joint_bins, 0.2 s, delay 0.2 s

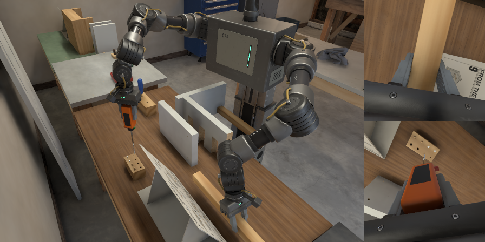R joints 109 7 -122 66 -69 29 116, 636 -142 310, 1 0 -100, 56 -83 0, 42. L joints 87 32 -126 76 -65 -11 -143, 570 418 89, 6 34 -94, 98 -18 0, 38. Torso joints 809. Base. Camera 1077 674 937, -54 -60 -59, -74 68 -1

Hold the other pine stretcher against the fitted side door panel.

131 153 139 156 135 121 127 74 136 127 134 138 112 132 150 0 128 128 128 128
